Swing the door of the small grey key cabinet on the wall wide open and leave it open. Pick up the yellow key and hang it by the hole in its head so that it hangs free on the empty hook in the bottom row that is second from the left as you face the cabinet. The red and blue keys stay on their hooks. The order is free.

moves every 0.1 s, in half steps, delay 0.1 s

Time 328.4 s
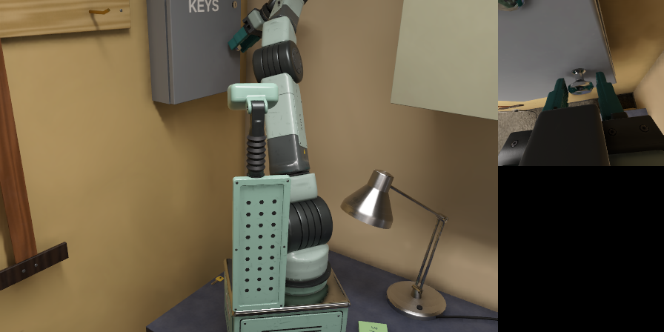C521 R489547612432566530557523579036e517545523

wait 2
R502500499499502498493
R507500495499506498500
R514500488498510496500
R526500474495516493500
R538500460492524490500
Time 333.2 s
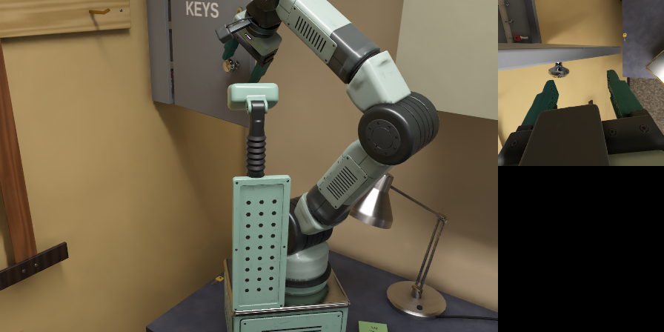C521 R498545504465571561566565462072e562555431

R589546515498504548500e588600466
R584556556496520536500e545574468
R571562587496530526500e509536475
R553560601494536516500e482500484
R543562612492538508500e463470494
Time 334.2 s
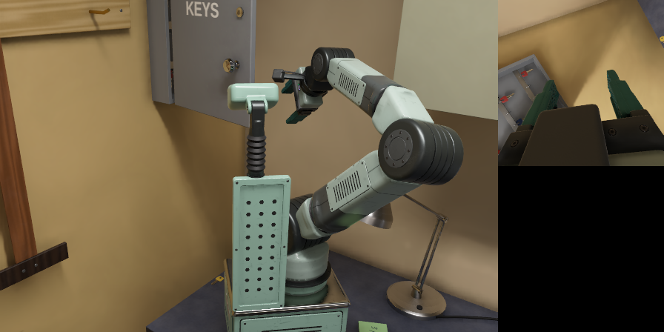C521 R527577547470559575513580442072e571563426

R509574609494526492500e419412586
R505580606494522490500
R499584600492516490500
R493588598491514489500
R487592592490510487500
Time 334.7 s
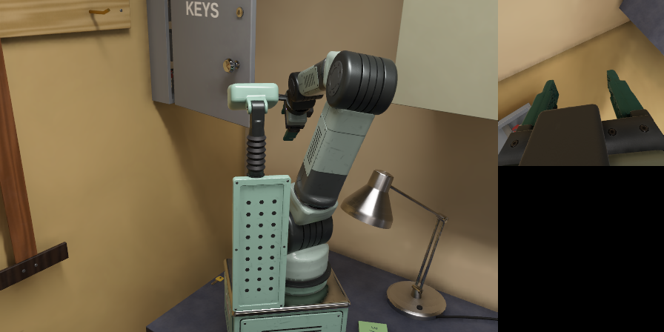C521 R528599576489566574506575434072e550541451

R479600589486506488500
R468600574485500491500
R457600559482496494497
R453586539482492499500
R455566517484490502500
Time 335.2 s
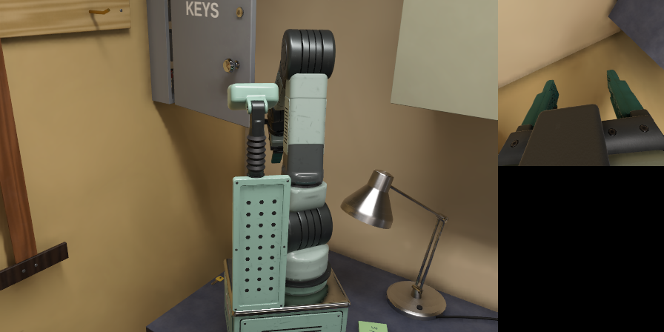C521 R520625595496576565510565424072e530534488

R448562496482486508494
R445560482479482511492
R437568468474474515500
R430576456470468517497
R429586445466462518500
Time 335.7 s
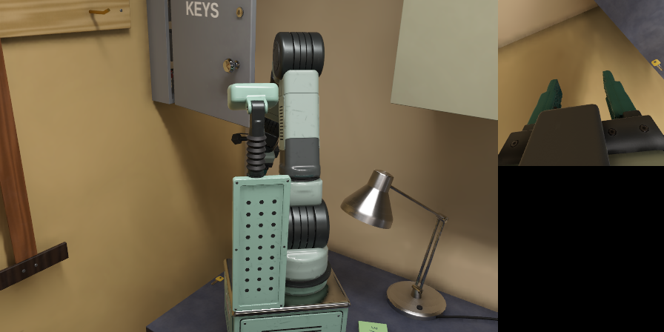C521 R505643591479587545519549415059e527537503

R430598436462454518496
R436606436460452514500
R443610435460452512500
R452610438459452511500
R457614440460450508500
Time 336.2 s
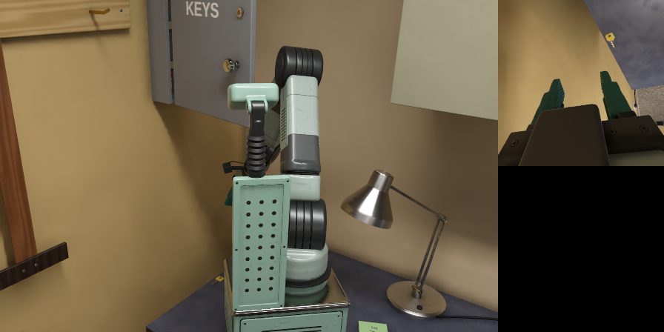C521 R487671574457590498551522417054e530548529

R462612446464454506500
R469612452464460506497
R478604462470468506500
R484590472478476505500
R490570482484484504500
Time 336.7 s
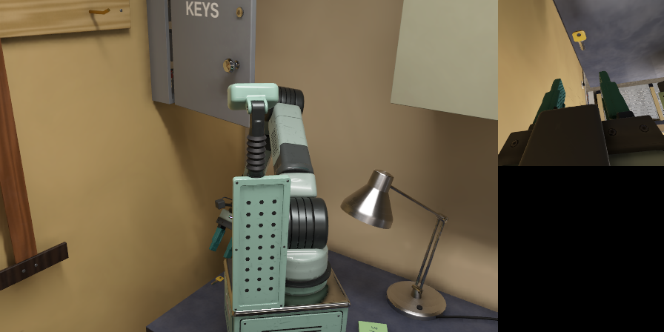C521 R479701561461580454578503438051e523577558

R494550492490492502500
R498526496
hold
hold
hold
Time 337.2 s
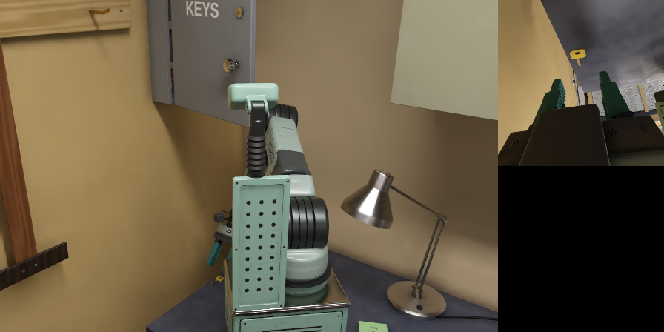C521 R478710559463576447582500442051e520590564

R497514497500500500487
R495528493500502500478
R497532493
R498528496
R499524498
R499518498
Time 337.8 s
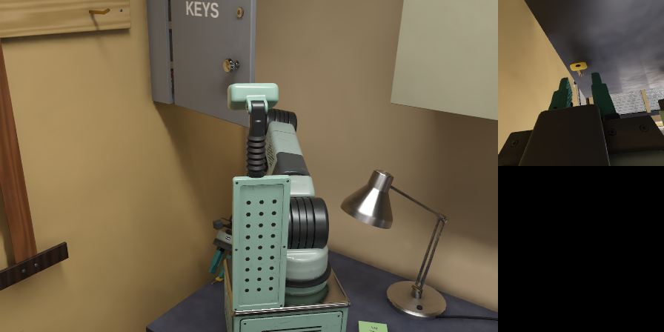C521 R477716558462576447581500442029e520596566

R500510500
hold
hold
R500502500502500499488
hold
hold
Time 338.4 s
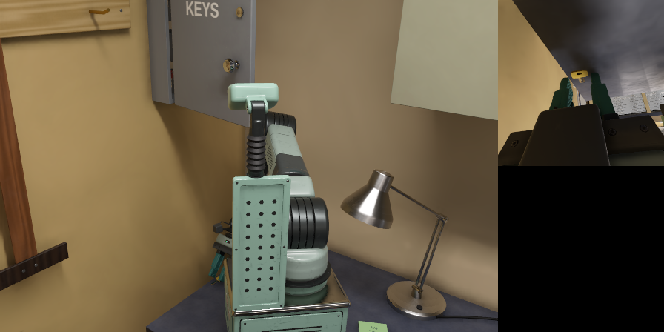C521 R477718558462576447581500442029e520598567

hold
hold
hold
R498494501503500501492
R496482502505498502500
R493468503508496503500
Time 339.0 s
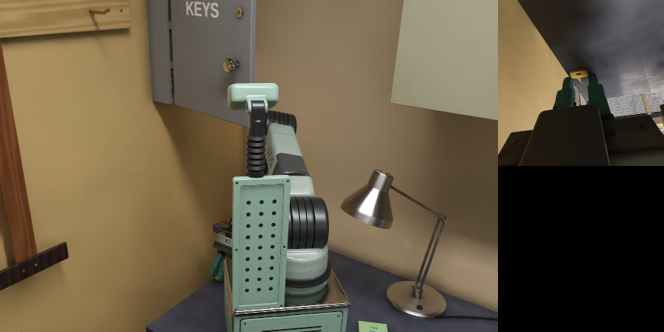C521 R477717558462577448581501442022e520597567

R487456505512496504500
R478446509518496508500
R466438516526496511500
R453430522536496513500
R442422527544496516500
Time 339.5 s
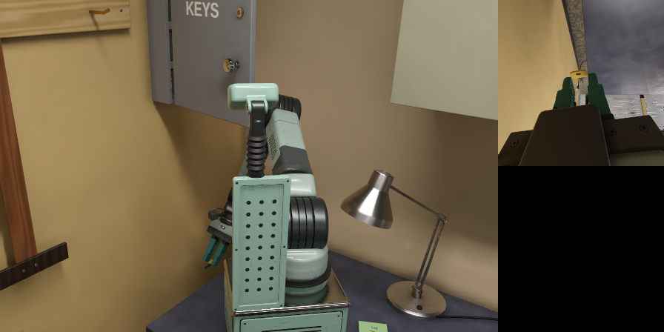C521 R471703561458582461583517447022e521583561

R437414531551496518500
R441410531554496516500
R448400530559494517500
R460396530558492515500
R477386529559490512500
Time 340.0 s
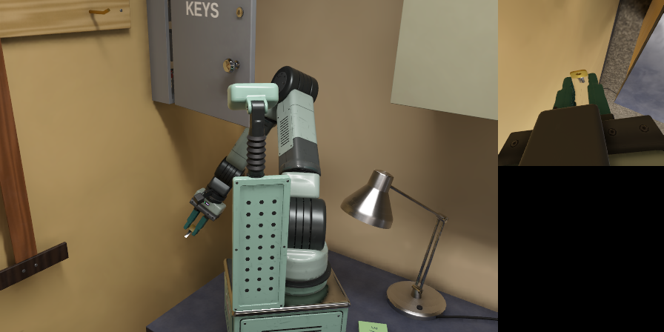C521 R455678569446584502580552469022e529565549

R492380527558488510500
R504376524554484510500
R512372523551482507500
R514374524546478502500
R514376524540474498500
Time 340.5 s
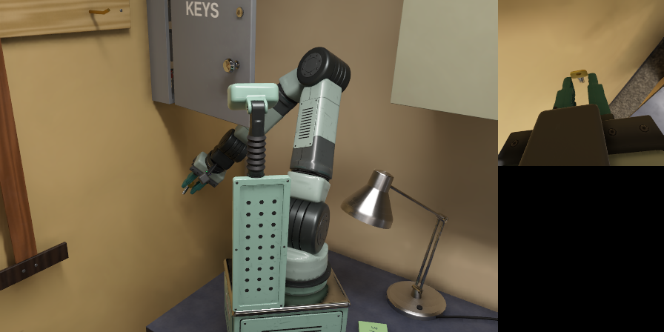C521 R455644575437569535576563512022e545551531

R513378525534470494500
R513378525530468490500
R513378521528468484500
R516376517527466482500
R521378509524468479500
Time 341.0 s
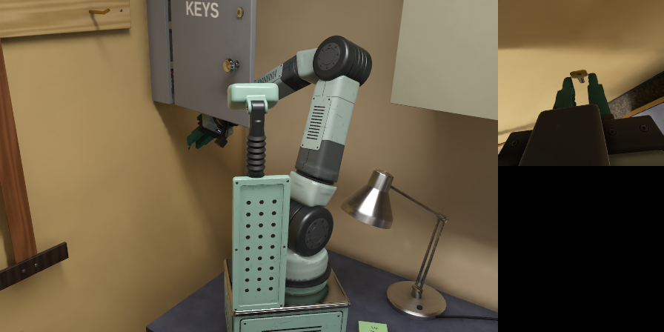C521 R459610581433565536572546552022e552541509

R528382499523470477500
R534382492524470475500
R534386488523472473500
R528396490522476476500
R521412493520478481500
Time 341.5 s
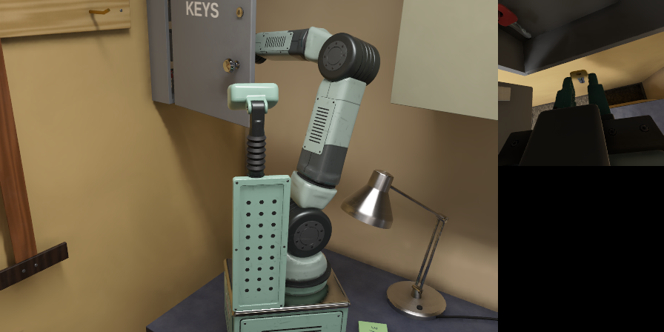C521 R466578580439571534561515578022e553538497

R505442502517482489500
R490468508513486495500
R490486508507492497500
hold
hold
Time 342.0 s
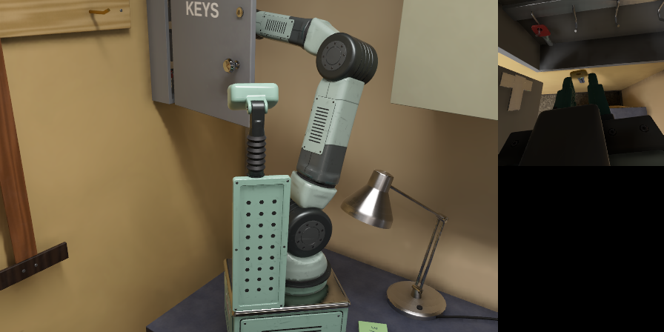C521 R467567581441572535551500586022e552538498

hold
R489492509e481496501
R477486518e464494508
R472484520
R470484521
R474488520
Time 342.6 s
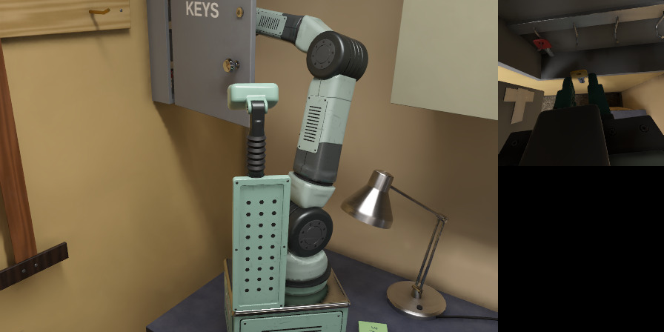C521 R463565584440572535551500586022e546537500

R479494517
R486500512
R489502509
R492504506
R493506505
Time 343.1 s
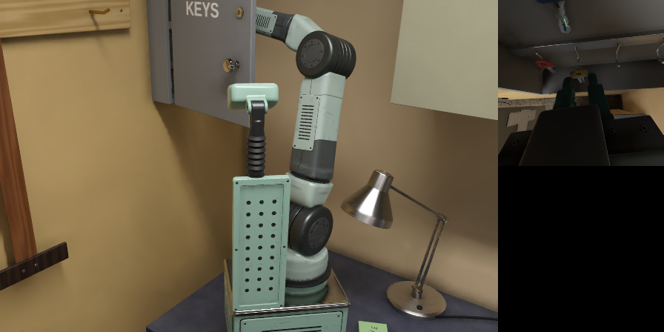C521 R458563588440572535551500586022e542538505

R493508505
R493508505
R493508505
R493508505
R492506506
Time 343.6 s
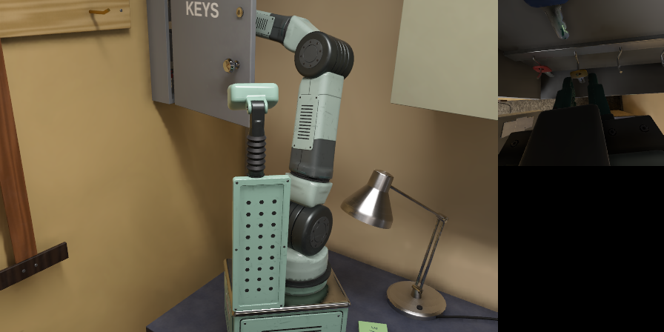C521 R456565589440572535551500586022e541538507

R490504508
R492500506
hold
R500500500
hold
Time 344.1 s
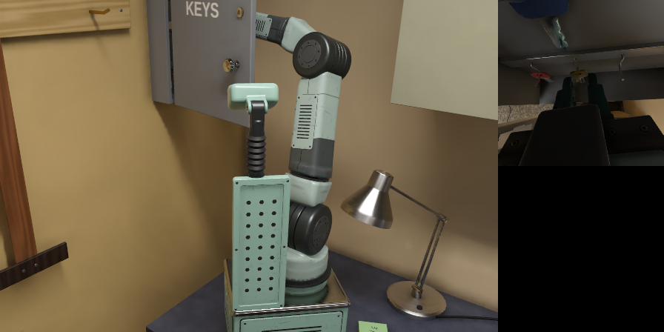C521 R454566591440572535551501586022e541539509

R500500500502500499516
hold
hold
hold
hold
hold
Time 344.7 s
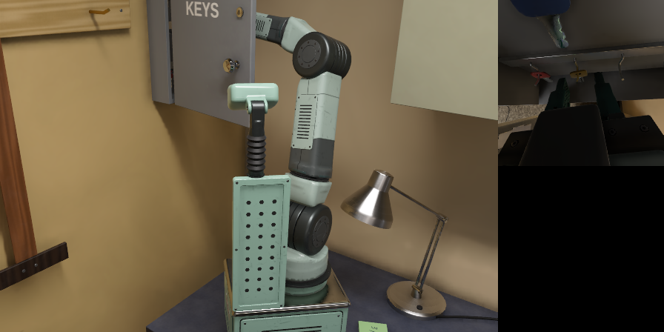C521 R454566591441572535551500586038e540539509

R502500499
R507500495
R513500490
R522500484
R530498479500500500509
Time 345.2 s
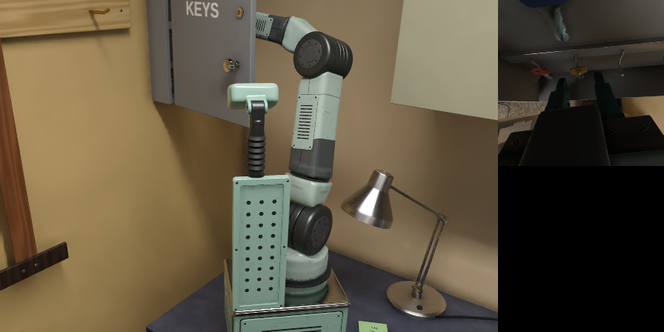C521 R455566590441572536551500586038e541538507

R535498475500502500500
R540500470500502500520
R546500466500502500500
R552500463500504500512
R545498468
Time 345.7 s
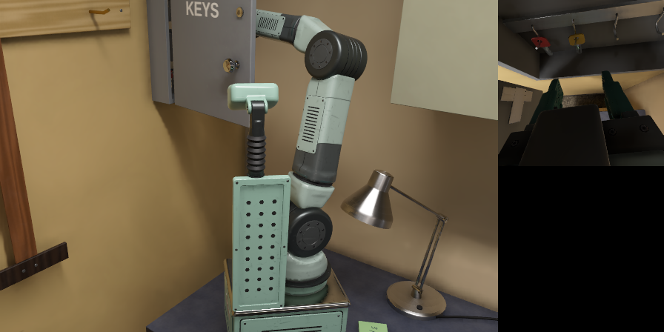C521 R465566582441572537552499585058e547537495

R535498475499502498500
R520498485
hold
R500500500
hold
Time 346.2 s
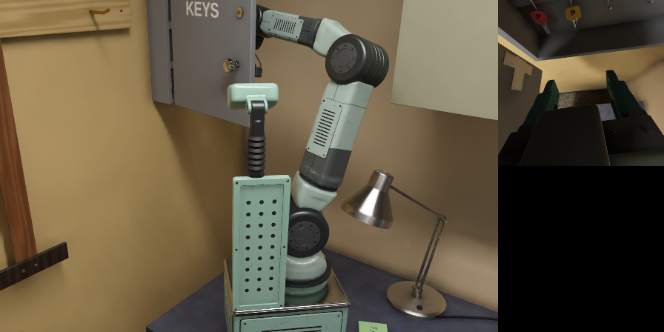C521 R473565577442572538554499584070e556538491

hold
hold
hold
hold
hold
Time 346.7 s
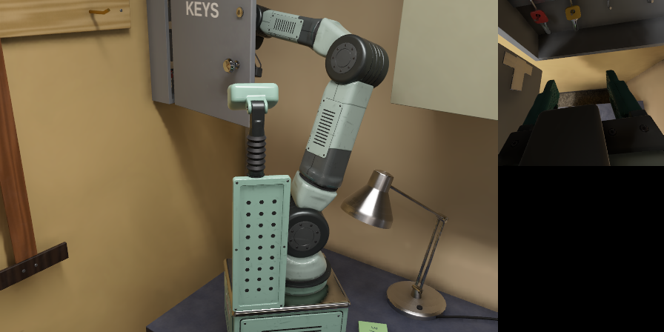C521 R473566577442572538554499584070e556538491

hold
hold
hold
hold
hold
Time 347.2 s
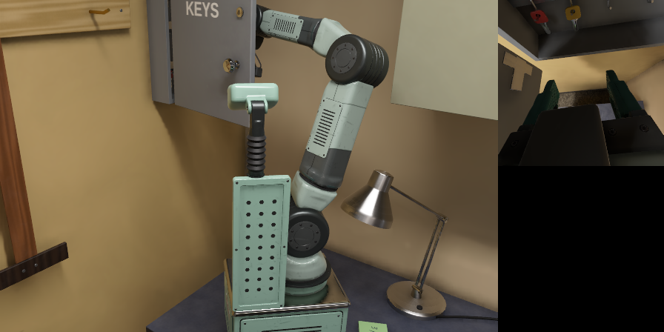C521 R473566577442572538554499584070e556538491

done
